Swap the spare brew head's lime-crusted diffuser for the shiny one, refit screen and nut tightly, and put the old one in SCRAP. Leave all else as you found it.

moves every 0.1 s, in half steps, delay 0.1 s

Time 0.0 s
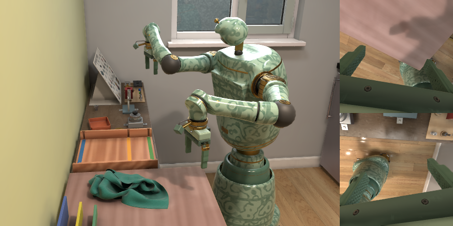C523 R476637730499600499458500591110e503611670 L527662533499600500458499591110e599617535

hold
L502498500 B500500504
B500500515
R502498500 B500500529
L502500500 B500500543
B500500554
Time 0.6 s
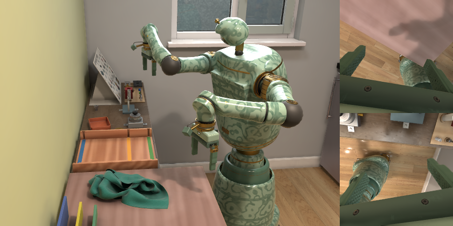C523 R473637722499600499453500588110e504611665 L536662529499600500453500588110e606617535

B500500564
B500500571
B500500573
B500500573
B500500570
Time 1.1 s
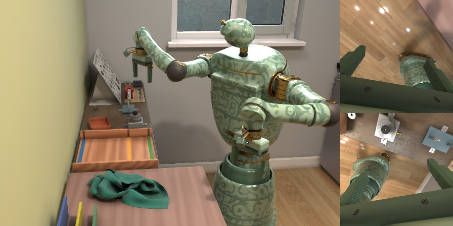C523 R467637687500600499432500573110e510611640 L576662515499600500432499574110e640617538

B500500562
B500500555
B500500542
B500500529
B500500515
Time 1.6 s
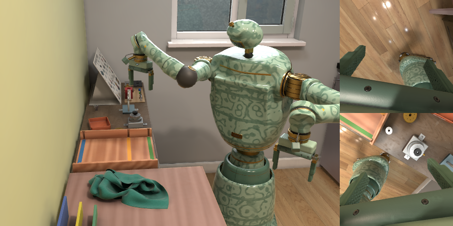C523 R468637658500600499419500558110e520611619 L609662512499600500419499558110e670617548

hold
hold
hold
hold
R497506509500506500500
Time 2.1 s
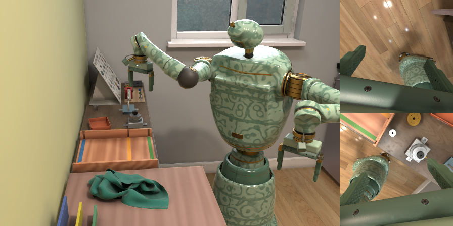C523 R468637656500600499418500557110e522611617 L612662512499600500418499557110e673617550

R493518517502514500500
R487534531502528500500
R481548544500538500500
R476558552500546500500
R475564559500552500500e449558524
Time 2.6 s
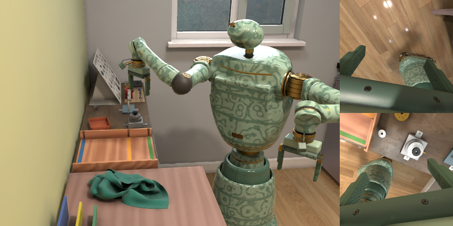C523 R465645663500600500433500574110e516619619 L612662512499600500418499557110e673617550

R475562557500550502500e455550525
R479552548500544502500e465540524
R486538537500532502500e475530518
R492524524500520502500e484518513
R496510511
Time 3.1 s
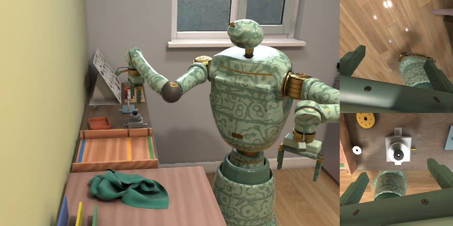C523 R459659675500600500466500594110e505631625 L612662512499600500418499557110e673617550

R499502504500502500500
hold
hold
R500500500500512500460e504498497
R502502500500528500460
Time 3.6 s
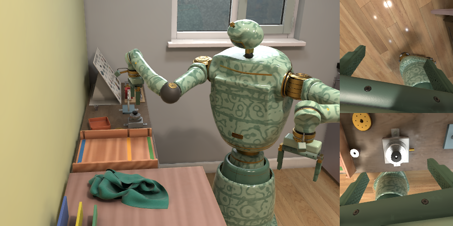C523 R459660676500600500469500595109e503632626 L612662512499600500418499557110e673617550

R502506500500550500460e504506499
R500510502500572502474e502508500
R500512502500586502500e502512500
R500514502500592500500e500516502
R500514500500590500500e502510502
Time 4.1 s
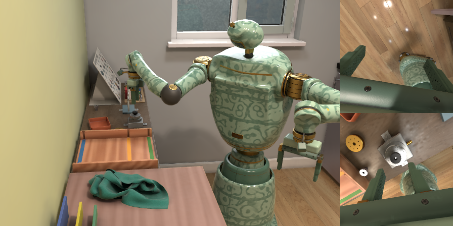C523 R459663676500600500528500596044e504634626 L612662512499600500418499557110e673617550

R500514502500592502500e504510501
R500512502500592502500e502512502
R500512500498592500500e501514504
R500514500498588500500e499522506
R500512502500582502500e500532510
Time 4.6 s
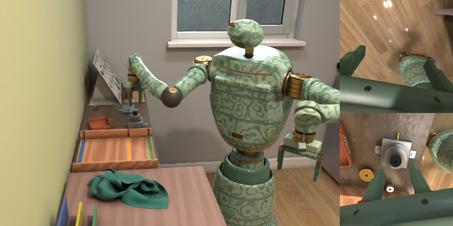C523 R459667676500600500591500542044e505637627 L612662512499600500418499557110e673617550

R500508502500562502500
R500504500500538500500
R502502502500518500500
hold
hold
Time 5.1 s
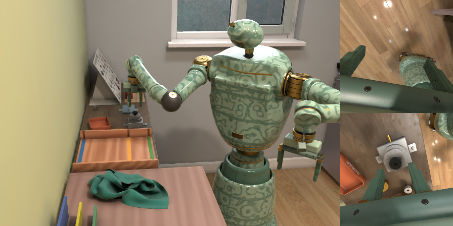C523 R459669676500600500600500502044e505643628 L612662512499600500418499557110e673617550

hold
R498510500500500500493
R498522500
R498534500
R498538500
R498534500
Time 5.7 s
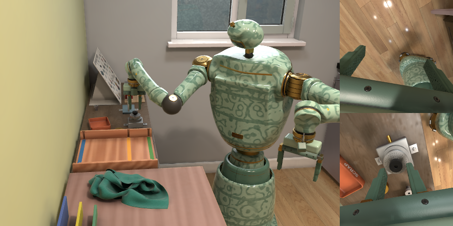C523 R458673676500600500600500502037e506648630 L612662512499600500418499557110e673617550

R500528500
hold
R500504502
hold
hold
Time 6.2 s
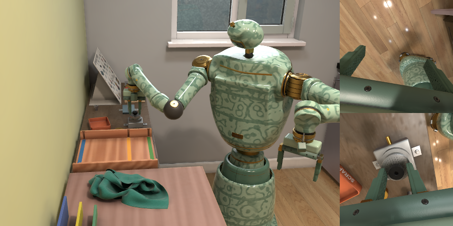C523 R458679676500600500600500502037e507654632 L612662512499600500418499557110e673617550

R500498500500490500463
R500498502500476500500
R500498500500446500500
R500498500500416498500e500456478
R500498500500398498500
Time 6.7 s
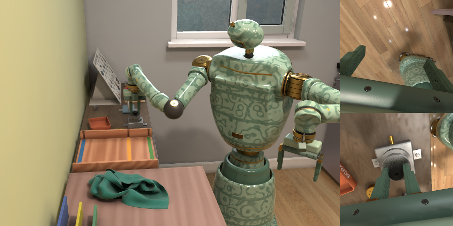C523 R458679676500600500597500523025e507653631 L612662512499600500418499557110e673617550

R500498500500390498500
R500498500500390498500e499450482
R500498500500390498500
R500498500502388498500
R500498500502388498500
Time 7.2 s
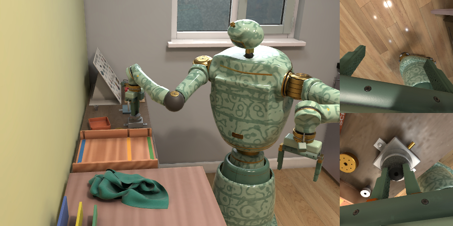C523 R458679676499600500535501594025e508641626 L612662512499600500418499557110e673617550

R500498500502390498500e498450490
R500498500502390498500
R500498500504388497500
R500498500504388497500
R500498500502390498500
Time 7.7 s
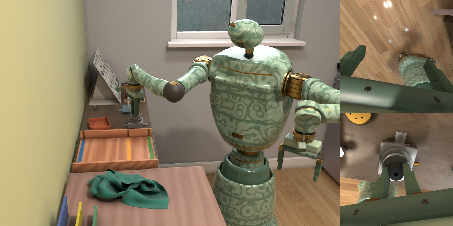C523 R458679676499600499438500579025e507629623 L612662512499600500418499557110e673617550

R500498500502390500500e500454498
R500498500502390500500
R500498500502390498500
R500500500502388498500
R500500500502388498500e497454507
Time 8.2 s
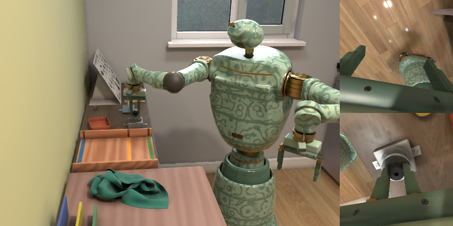C523 R458679676499600500401499489025e507618623 L612662512499600500418499557110e673617550

R500500500502392498500
R500500500502390498500
R500500500502388498500
R500500500502388498500
R500500500502390498500e494456515
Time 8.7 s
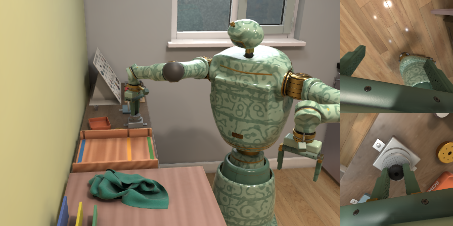C523 R458679676499600499458499409025e506606625 L612662512499600500418499557110e673617550

R500500500502390498500
R500500500502388498500
R500500500502390498500e497452519
R500500500502394500500e499462516
R500500500502406500500
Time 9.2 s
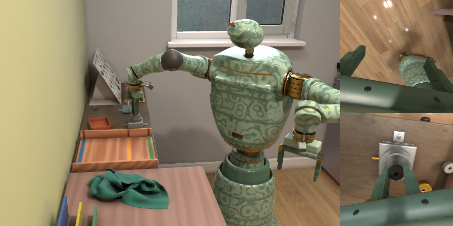C523 R458679676500600499555499417025e504594630 L612662512499600500418499557110e673617550

R500500500502446500500
R500500500502480500500
hold
hold
R500500500502510500512
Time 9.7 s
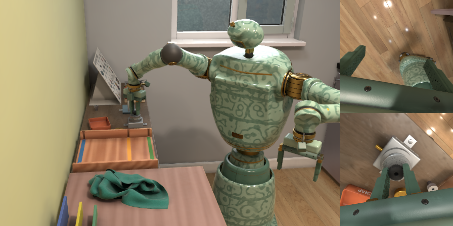C523 R458679676500600499586500449025e504590632 L612662512499600500418499557110e673617550

R500500502502524500500
R500500502502556500500
R502498502500586502500
R502498502500602502500
R500500502500608502500
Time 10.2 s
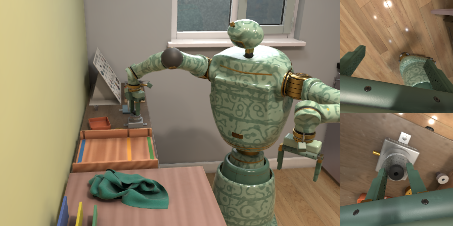C523 R458679676500600500560500420037e505595629 L612662512499600500418499557110e673617550

R498500502500610500500
R500500500500612500500
R500500500500610500500
R500500502500608502500
R500500502500610502500
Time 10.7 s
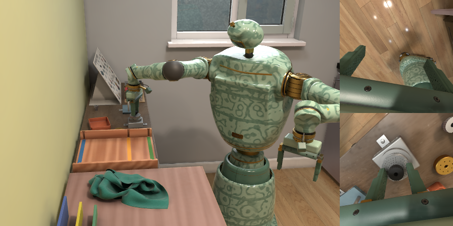C523 R458679676500600500464500407037e506607625 L612662512499600500418499557110e673617550

R500500500500608500500e503536493
R500498500500610500500
R500498500500610502500
R500500502500610502500
R500500502498610500500
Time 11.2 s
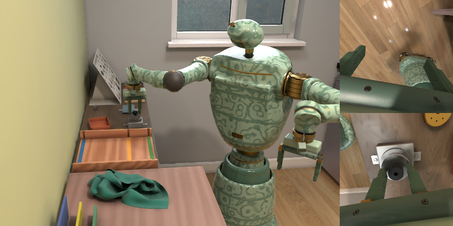C523 R458679676500600500402500482037e507619623 L612662512499600500418499557110e673617550

R500500502498610500500e500536500
R500500500500610502500
R500500500500610502500
R502498502498608500500
R500500502498610500500
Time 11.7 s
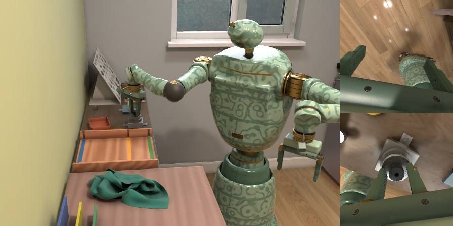C523 R458679676499600500434499575037e508630623 L612662512499600500418499557110e673617550

R500500502500608500500
R500500500500608500500e500536510
R500500500500610502500
R500498502500610502500
R500500502498610502500
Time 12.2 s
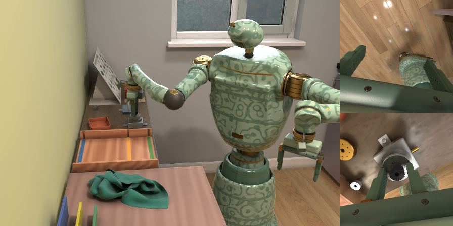C523 R458679676500600501529500596037e508641626 L612662512499600500418499557110e673617550

R500500500498608502500
R502500502498606500500
R502500502498604500500
R500498500500592500500
R500498500500554500500
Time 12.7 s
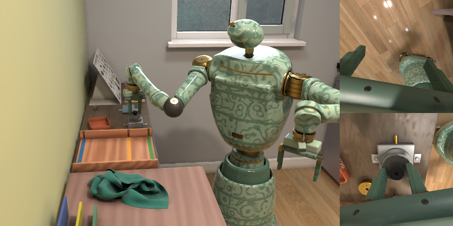C523 R458679676500600500596500526037e507652631 L612662512499600500418499557110e673617550

R500500502500520500500
hold
hold
R500500500500490500463
R502500500500476500500e501488492
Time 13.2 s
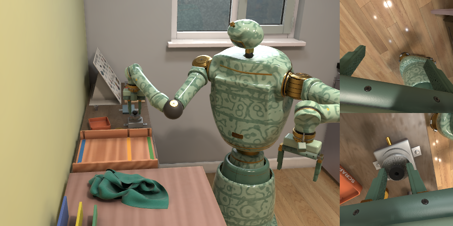C523 R458679676500600500600500502037e507654632 L612662512499600500418499557110e673617550

R500498500500444500500
R500498500498414500500
R500498500498396500500
R500498500500390498500
R500498500500388498500
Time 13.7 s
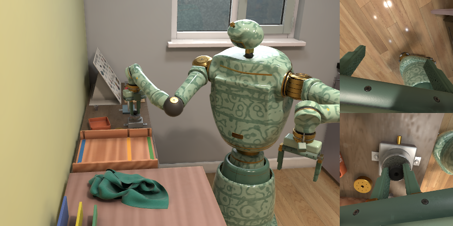C523 R458679676500600500583500556025e507649629 L612662512499600500418499557110e673617550

R500498500500388498500e501450482
R502498500500390498500
R502500500500388498500
R502500500502388498500
R500500500502390498500
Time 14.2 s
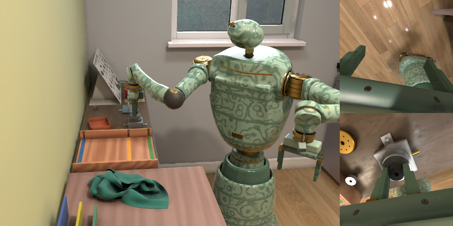C523 R458679676499600499495500600025e508637625 L612662512499600500418499557110e673617550

R500500500502390498500e499450492
R500500502502390498500
R500500502504390497500
R500500502504392497500
R500500502502390498500
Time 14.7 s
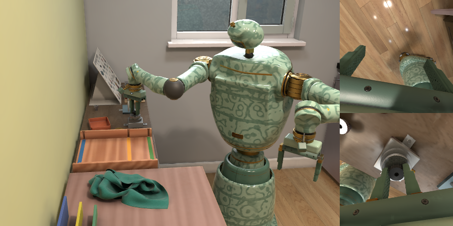C523 R458679676499600499412500547025e507625623 L612662512499600500418499557110e673617550

R500500502502390498500e498454500
R500500502502390498500
R500500502502392498500
R500500502502390498500
R500500502502392498500
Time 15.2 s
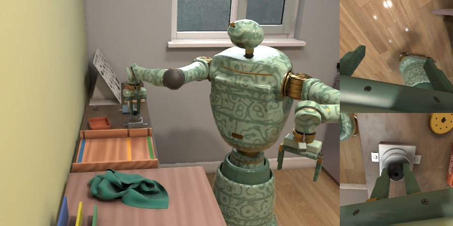C523 R458678676499600499414499449025e507614623 L612662512499600500418499557110e673617550

R500500502502390498500e496456511
R500500502502390498500
R500500502502388498500
R500500502504392497500
R500500502504392499500e497458517
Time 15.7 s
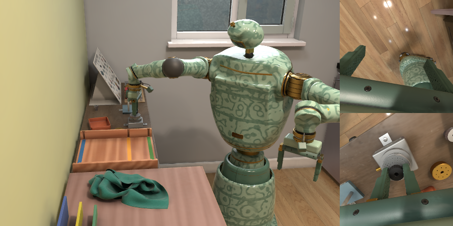C523 R458678676499600499499499400025e505602626 L612662512499600500418499557110e673617550

R500500500502392500500
R500500500502396500500
R500500500502408500500
R500500500502446500500
R500500500502482500500
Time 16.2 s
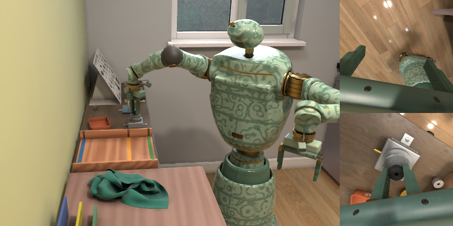C523 R458678676500600499581500442025e504591631 L612662512499600500418499557110e673617550

hold
hold
R500500500502510500512
R500500500502524500500
R500500502502554502500
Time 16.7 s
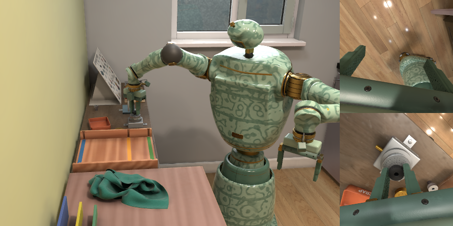C523 R458678676500600499585499447037e504590632 L612662512499600500418499557110e673617550

R500498502500586502500
R500500502500604502500
R500500500500608500500e503542483
R500500500500610500500
R500500502500610502500
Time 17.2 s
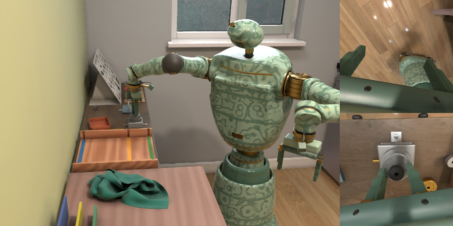C523 R458678676500600500524500403037e505600627 L612662512499600500418499557110e673617550

R500500502500610502500
R500498500500610502500e503538491
R500498500500610500500
R502500502500610500500
R500500502500610502500
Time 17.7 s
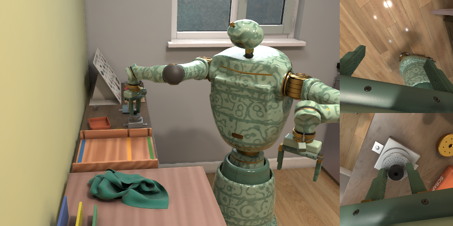C523 R458678676500600500430500429037e506611624 L612662512499600500418499557110e673617550

R500500500500610502500
R500500500498610500500
R500500500498610500500e500534500
R500500502500610502500
R500500502500610502500
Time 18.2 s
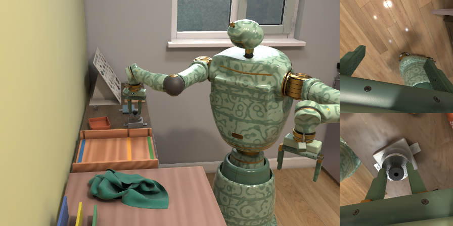C523 R458678676500600500403500523037e507623623 L612662512499600500418499557110e673617550

R500500502498608500500
R500500502498610500500
R500500500500608500500
R502498500500610500500e501538508
R502498502500608502500
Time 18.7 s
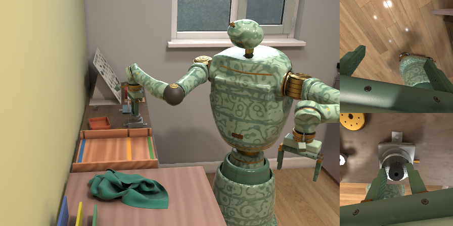C523 R458679676500600500469500595037e507635624 L612662512499600500418499557110e673617550

R500500502500608502500
R500500500498610500500
R500500500498610502500e496534513
R500500502500610502500
R500500502500608500500
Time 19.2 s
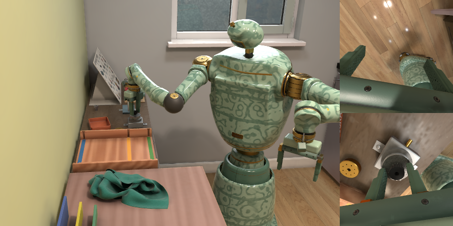C523 R458678676500600500565500576037e507645627 L612662512499600500418499557110e673617550

R500498500498602500500
R500500500498590502500
R500500502500556502500
R500500502500520500500
hold
